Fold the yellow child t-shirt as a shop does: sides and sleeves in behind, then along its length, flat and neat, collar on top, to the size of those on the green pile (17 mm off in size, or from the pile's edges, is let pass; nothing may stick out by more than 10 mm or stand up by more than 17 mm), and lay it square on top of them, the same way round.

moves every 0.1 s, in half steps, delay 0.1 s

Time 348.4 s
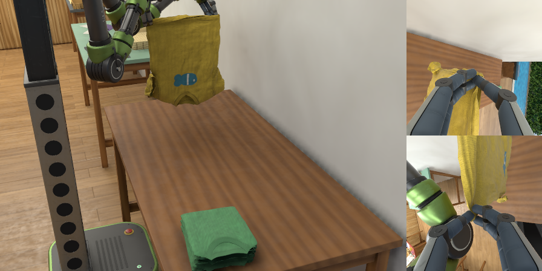C525 R439601744504583555526552419000t500491646i512505647m488504646e413617638 L512600769552572453524435427000t500506646i512495648m488496648e413605762

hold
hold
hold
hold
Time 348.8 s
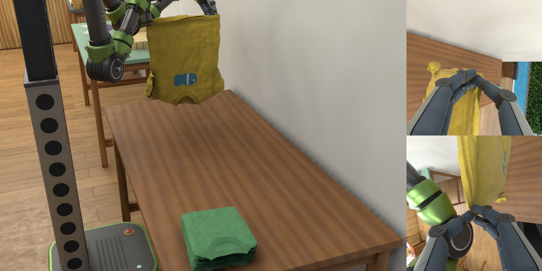C525 R439601744504583555526552419000t500491646i512505647m488504646e413617638 L512600769552572453524435427000t500506646i512495648m488496648e413605762

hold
R489500503501500501500 L493500504499500499500
R482502510503500503500 L486502509
R475504515506498503500 L479504516496500499500
R472504518507498504500 L475504518
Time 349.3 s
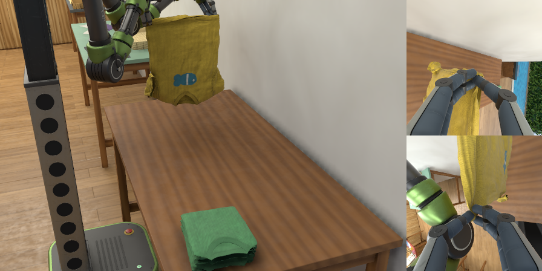C525 R438601745503583556526553419000t500491646i512505647m488504646e413617637 L511600770552571453523435428000t500506646i512495648m488496648e413606762

R468504519507498504500 L472504521496498499500
R468506522509498505500 L471506522496498499500
R468506522509498505500 L470508524494500497500
R468508522509498505500 L470510524494500497500
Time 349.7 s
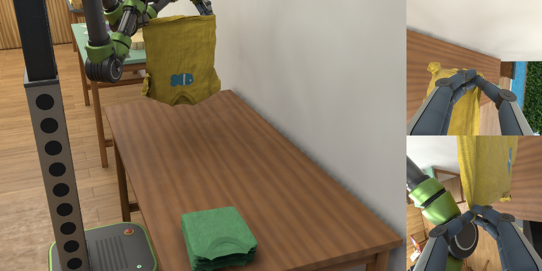C525 R434602749501581559525557422000t500491646i512505647m488504646e413617637 L507601773553569451523433430000t500505646i512495648m488496648e410606763

R467512524509498505500 L470512524
R465514522509496505500 L470514524496500499500
R467516521 L471518522494500500500
R468520519507496504500 L471522519494502500500
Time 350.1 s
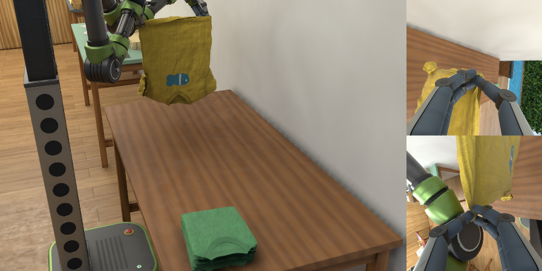C525 R429604753498578562524561424000t500491646i512505647m488504646e412617635 L502604778553567449522431432000t500505646i512495648m488496648e408607764

R471524516506498505500 L474524516
R472528512506498505500 L476528513499502501500
R475530506 L479530508499502501500
R479532502502496504500 L482532502499502504500
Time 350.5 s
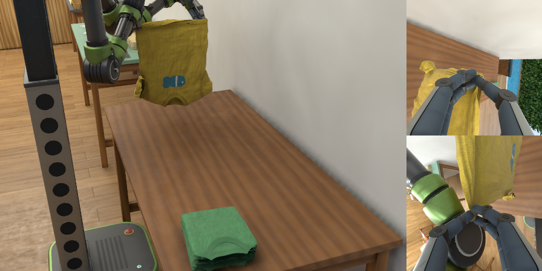C525 R425609756496576565523564427000t500491646i512505647m488504646e411617633 L498608781552566447522429433000t500505646i512495648m488496648e405608764

R484534493 L487534493500504503500
R488534486497496503500 L491534486502504504500
R495534479496496504500 L499534477504502504500
R499532472494496503500 L503534470506502505500
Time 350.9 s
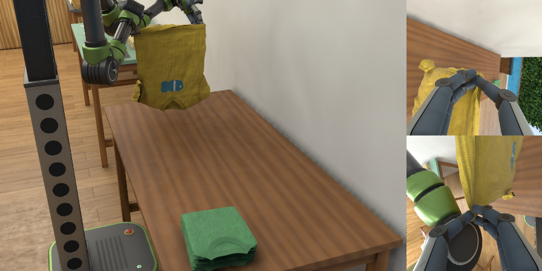C525 R423614755494577564524563426000t500491646i512505647m488504646e410617631 L496613780550567445522429433000t500505646i512495648m488496648e404609764

R506532464493496502500 L509532464506502505500
R509530462490496502500 L513530460509502505500
R514528461490496502500 L519530460509502505500
R519528463489496500500 L521528460510502504500
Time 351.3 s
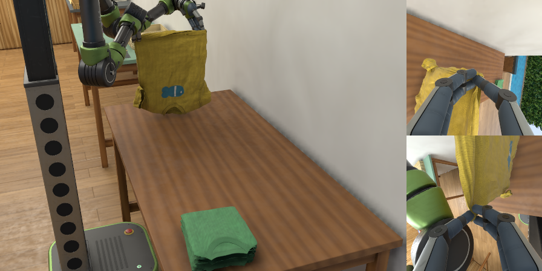C525 R425620749491580560524560424000t500491646i512505647m488504646e409617626 L498619774547571448523433430000t500505646i512495648m488496648e404610760

R522528465489496500500 L526526464510500504500
R524526468489498498500 L529524467510500504500
R527524474489498498500 L532524472510500504500
R529522478489498498500 L533522476510500504500
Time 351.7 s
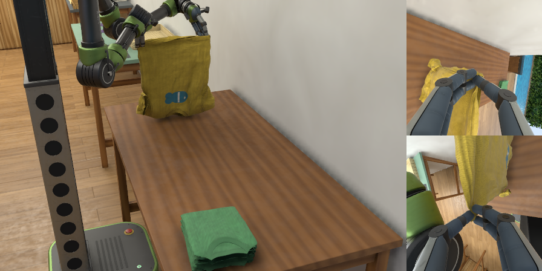C525 R429624745491583555525556421000t500491646i512505647m488504646e408617625 L502623769545574451524437426000t500506646i512495648m488496648e405610759

R531522482489498498500 L535520481510500501500
R532520483490500496500 L536520482510498501500
R533520485490500496500 L535522483510498501500
R532522486490500496500 L535522483509498503500
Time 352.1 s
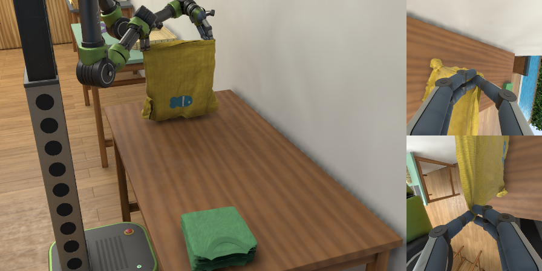C525 R435627742492586550527550418000t500491646i512505647m488504646e408617626 L507627767544578455525441423000t500506646i512495648m488496648e407609758

R532522486490500496500 L533522485509500503500
R529522486490500496500 L535522483509500503500
R528522485490500496500 L532522483511500502500
R528524485490500496500 L531522482511500502500
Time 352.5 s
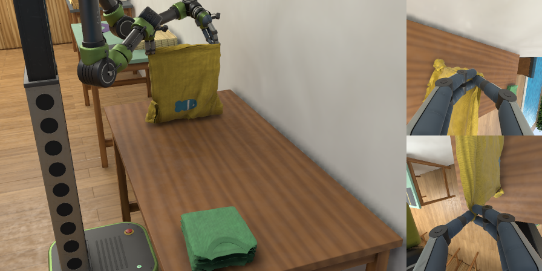C525 R441632740495589545527545415000t500491646i512505647m488505646e409617628 L514632764542581459526446420000t500506646i512495648m488496648e412608757

R526524484490500496500 L529522481510498501500
R525524482490500496500 L528522479510498501500
R522524482490498496500 L525524479509500503500
R521524481491498497500 L523522481509500503500
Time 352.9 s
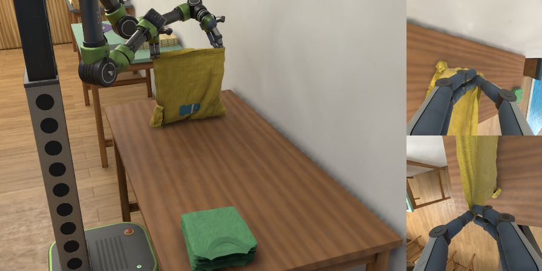C525 R446636737497592540528539412000t500491646i512505647m488505646e409617629 L518636761541583463527450418000t500506646i512495648m488496648e414607756

R519522482491498497500 L523522481509500503500
R519522482491500497500 L522520482507498501500
R516520483491500497500 L521520484507498501500
R515520484493500499500 L519518482507500501500
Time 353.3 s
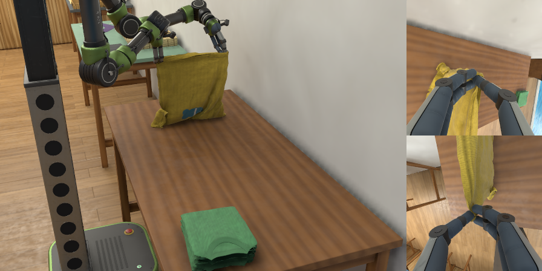C525 R449640734498593535529534411000t500491646i512505647m488505646e409617630 L522640759540585467528454416000t500506646i512495648m488496648e416606755

R514516485493500499500 L518516484507500501500
R511516488 L515514487507500501500
R507510493496498499500 L510510490
R503506494
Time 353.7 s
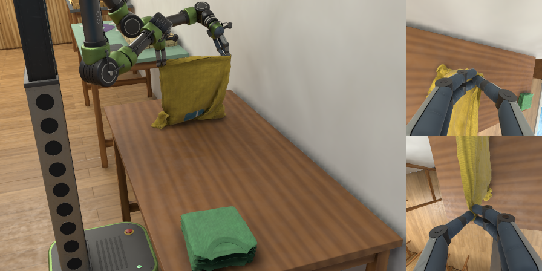C525 R452642732498595532529531410000t500491646i512505647m488505646e409617630 L525642757539587469528457414000t500506646i512495648m488496648e418605754

hold
hold
R496498499500500500500
hold
hold
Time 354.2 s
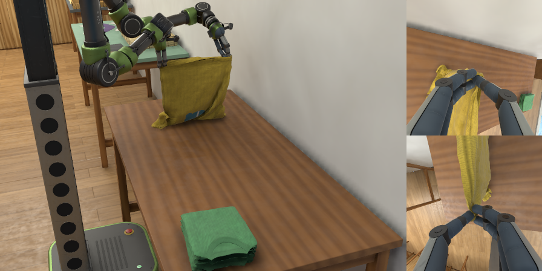C525 R452643732499595532530531410000t500491646i512505647m488505646e410617630 L525642756539587470528457414000t500506646i512495648m488496648e418605754

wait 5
R494500492 L498498490501500501500
R492498482497500500500 L498498482503500503500
R492498471 L499498472504500504500
R492498465 L498496465507502504500
R492500459497498500500 L497496459509502505500
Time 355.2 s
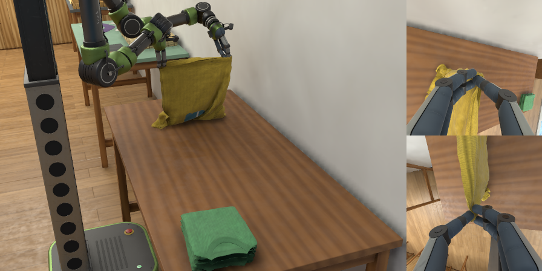C525 R452643730499595531529530409000t500491646i512505647m488505646e409617629 L525643755538588471529459414000t500506646i512495648m488496648e418605753

R492500456494498500500 L496498455510502507500
R493502452 L496500452509502508500
R494504451494500500500 L497502451509500508500
R493506449494500500500 L497506448509500508500
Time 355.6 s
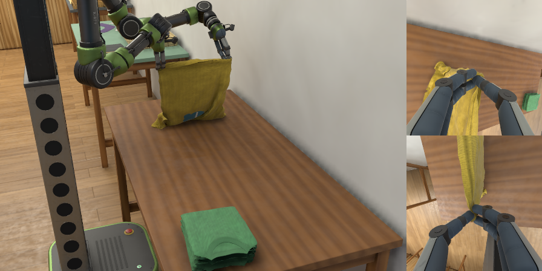C525 R451643723499596529530528409000t500491646i512505647m488505646e406617625 L524643748534590474529464411000t500506646i512495648m488496648e418606750

R494510448494500500500 L498508446510500507500
R496514446493498499500 L500512445512502508500
R497518448 L503516445512502508500
R498524449494498500500 L504522446510502507500
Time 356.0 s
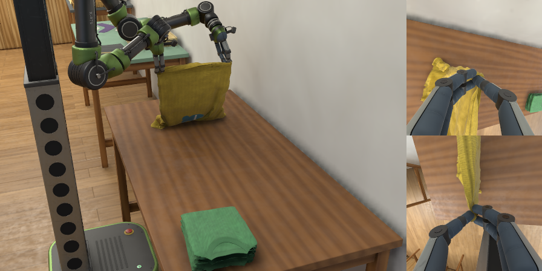C525 R451644715499597526530525408000t500491646i512505647m488505646e402616621 L524644740530593479530470409000t500506646i512495648m488496648e419606747

R500530450494498500500 L504528449510500507500
R503532453494500500500 L507530452511500505500
R504534455493500499500 L507532455510500504500
R504536457494500500500 L507534457510500504500
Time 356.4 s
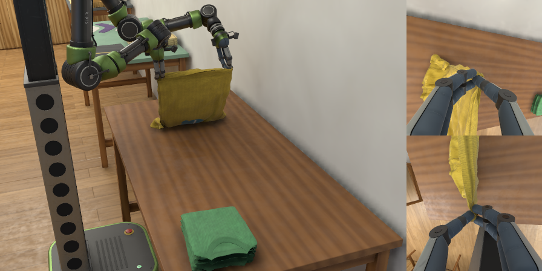C525 R452649707499597523530522407000t500491646i512505647m488505646e397615618 L525649731526595484530477408000t500506646i512496648m488496648e420606743

R504536460494498500500 L507534460507500504500
R503534465494498500500 L509532464507500504500
R505532469 L509530467507500504500
R503530473494500500500 L508526471509500503500
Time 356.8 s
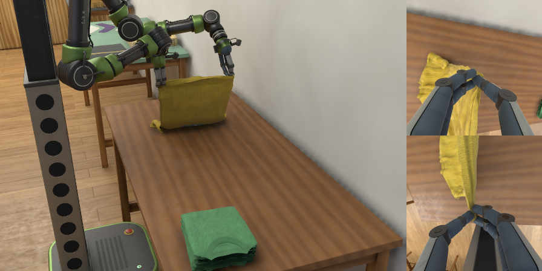C525 R453654700499598520530520407000t500491646i512505647m488505646e394615617 L526654725523597488531482407000t500506646i512496648m488496648e422605740

R502526474 L506522476
L504514484
hold
hold
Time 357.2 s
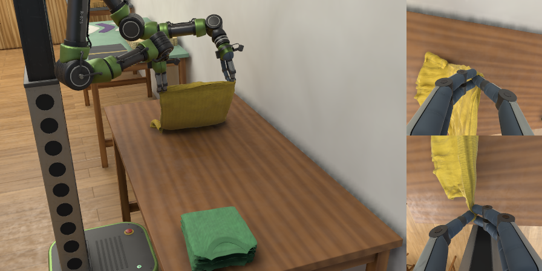C525 R454659696499598518530518406000t500492646i512505647m488505646e392614617 L527659721521597492531485406000t500506646i512496648m488496648e424604738

hold
hold
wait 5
Re503512503 L499496501e504508501
R497498500e503520503 Le504516501
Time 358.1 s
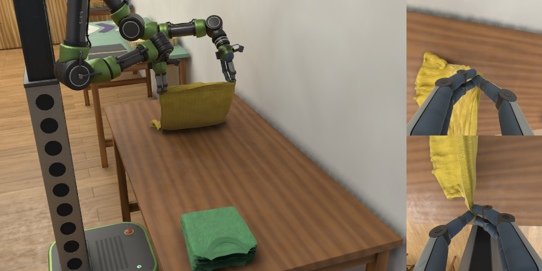C525 R454659696500598518530517406000t500492646i512505647m488505646e392614617 L528659720522597492531485406000t500506646i512496648m488496648e424604738

Re504528504 Le504524501
Re504534504 Le504530501
Re506538505 Le506534500
Re507544504 Le506538500
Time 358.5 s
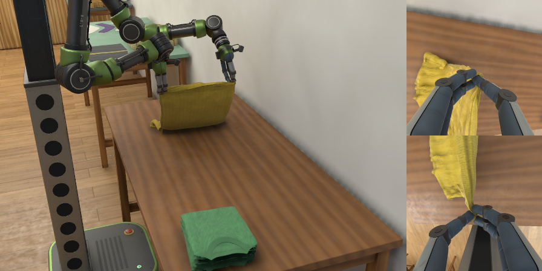C525 R454659696500598518530517406000t500492646i512505647m488505646e392619617 L527659720521597492531485406000t500506646i512496648m488496648e424609738

Re509550505 Le507542501
Re512554508 Le508546500
Re513558510 Le510548501
Re514560511 Le511548500
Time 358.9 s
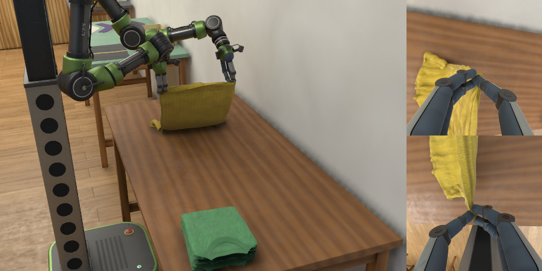C525 R454659696500598518530517406000t500492646i512505647m488505646e393628618 L528659720522597492531485406000t500506646i512496648m488496648e424617738

Re516560512 Le513548501
Re517560514 Le514548500
Re519560515 Le514548500
Re520560516 Le516546501
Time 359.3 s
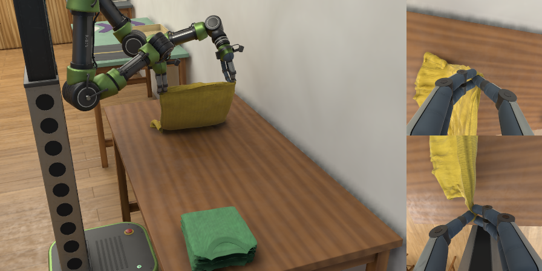C525 R454659696500598518530517406000t500492646i512505647m488505646e395635619 L528659720522597492531485406000t500506646i512496648m488496648e425623738

Re523560516 Le517544499
Re526560519 Le516544501
Re528560520 Le518542501
Re529560522 Le518542501
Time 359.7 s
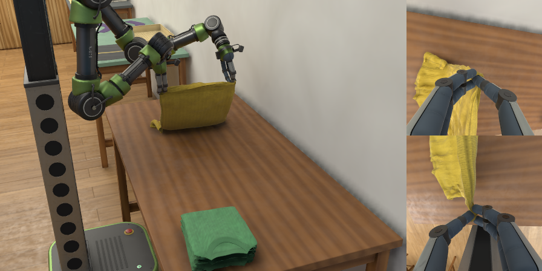C525 R454659696500598518530517406000t500492646i512505647m488505646e399647622 L528659720522597492531485406000t500506646i512496648m488496648e427632738

Re530560523 Le518542501
R496498502e530558523 Le518540501
Re529550522 Le518532501
Re525540518 L499498501e516526501
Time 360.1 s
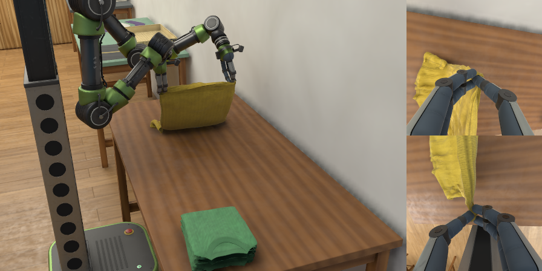C525 R454659696500598518530517406000t500492646i512505647m488505646e402654625 L528659720522597492531485406000t500506646i512496648m488496648e429638738

Re519530515 Le513518501
Re516524512 Le511514500
hold
hold
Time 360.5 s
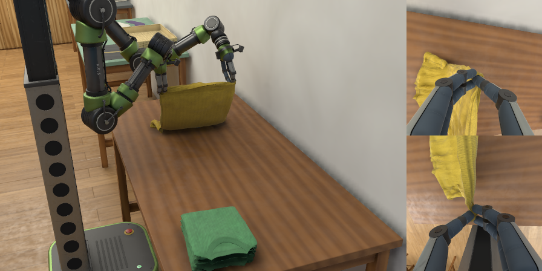C525 R454659696500598518530517406000t500492646i512505647m488505646e406660628 L528659720522597492531485406000t500506646i512496648m488496648e431642738

hold
hold
hold
R498510490 L501508493
R502520480 L505518483503500500500
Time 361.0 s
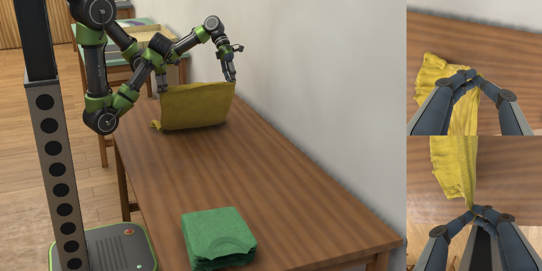C525 R454659696500598518530517406000t500492646i512505647m488505646e406660628 L528659720522597492531485406000t500506646i512496648m488496648e431642738

R505530472 L508530471504498498500
R507536466 L510536466
R510540460 L513540460504498496500
R511544456501498499500 L516544457
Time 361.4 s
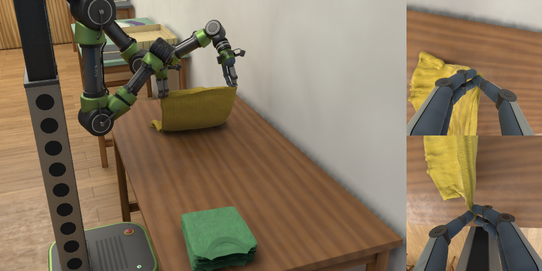C525 R456664691499598518530517406000t500492646i512505647m488505646e402660626 L529663716522597493531487406000t500506646i512496648m488496648e431643736

R513548452 L516548454504500496500
R514554450 L517552450505500494500
R514558447500500497500 L517556447505500494500
R515560446 L518560446505498494500
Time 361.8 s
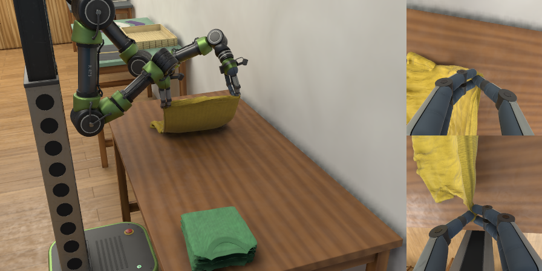C525 R459673683500598519531518407000t500492646i512505647m488505646e394659623 L532673707524597496531489406000t500506646i512496648m488496648e430643732

R515562443 L518562443504498493500
R517564441 L518564443505498491500
R515568440500500497500 L519566441505498491500
R515568440 L518568443507498493500
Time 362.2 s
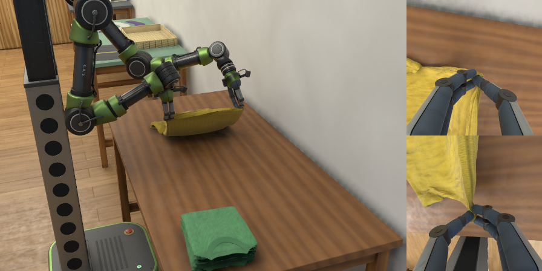C525 R462682675501598519531518406000t500492646i512505647m488505646e389658624 L535682699527596499531490405000t500506646i512496648m488496648e430643729

R515568443500500497500 L518568443507498493500
R515568446500500497500 L517566447505500491500
R513566449500500497500 L517564450505500491500
R511564450500500497500 L514562453505500491500
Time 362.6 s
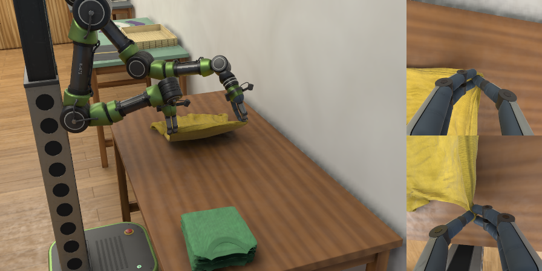C525 R465693666503598520531518407000t500492646i512505647m488505646e385657628 L538693690530595502531492405000t500506646i512496648m488496648e431642724

R509560456501500496500 L514558459505498491500
R509558462 L510554463505498491500
R506554467501500496500 L510550469505498491500
R505548472 L509544473504500493500
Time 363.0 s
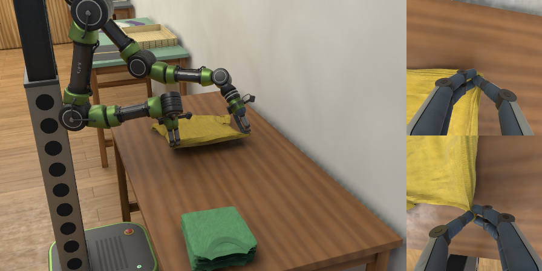C525 R467703658505598521531518407000t500492646i512505647m488505646e384657632 L541703682534594505532494405000t500506646i512496648m488496648e434639719

R505544474498500496500 L508540477504500493500
R504540479498500496500 L507536481
R502536480 L507530484503500494500
R501530484500500497500 L505526486503500494500
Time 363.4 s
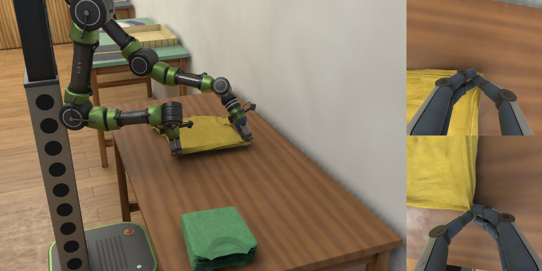C525 R469709654507598520531518407000t500492646i512505647m488505646e384657633 L542709679536593507531495405000t500506646i512496648m488496648e436636717

hold
R497510494 L503506497
hold
hold
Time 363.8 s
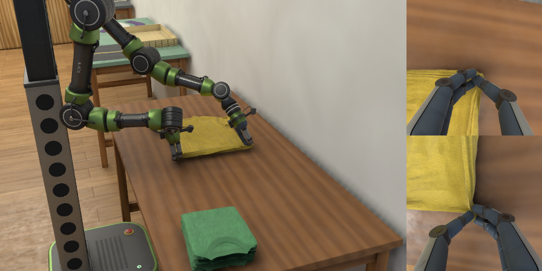C525 R469713653508598521531517407000t500492646i512505647m488505646e384657634 L543712677538592508531495405000t500506646i512496648m488496648e438634715

L500498503
R496500502500500500500
hold
L496494502
R497498500501500499500 L492488500
R497498500501500496500 L483482498501498499500
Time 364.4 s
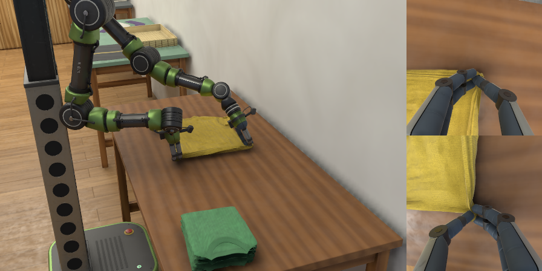C525 R469713653508597521531517407000t500492646i512505647m488505646e384657634 L542712677538592508531495405000t500506646i512496648m488496648e437635715

L479478496
R496500502501500493500 L473476494
L470474494503500497500
R496498502501500496500 L467472491504500498500
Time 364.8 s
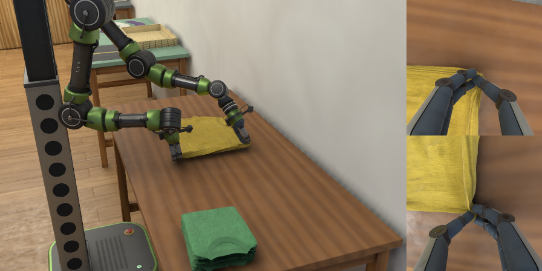C525 R469713653511597522531517407000t500492645i512505647m488505646e383656635 L539709676539592508531495405000t500506646i512496648m488496648e433638716

R497498500 L464472491504500498500
L460474490504500498500
L457474487506500497500
L454478487506500497500
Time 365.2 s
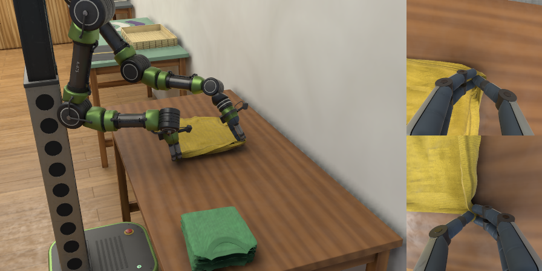C525 R469713652512597522531517407000t500492645i512505647m488505646e382656635 L533704674540591511531498405000t500506646i512496648m488496648e425644716

L453482486507500496500
L452490487507500496500
L450498486505500494500
L452506487504500493500
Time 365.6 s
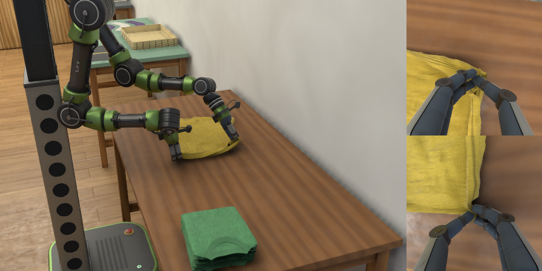C525 R469713652512597522531517407000t500492645i512505647m488505646e382656635 L526702671542590514531500405000t500506646i512496648m488496648e418648717

L453512486
L456518489503500494500
L457522490503500494500
L460524490501500493500
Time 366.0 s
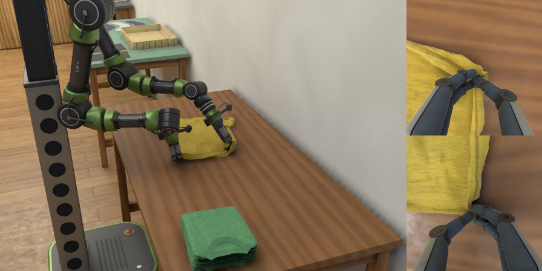C525 R469713652512597522531517407000t500492645i512505647m488505646e382656635 L519704669545588515531501405000t500506646i512496648m488496648e413651717

L462524491501500493500
L466522490501500493500
R499498501501500499500 L469522492503500494500
L474520492
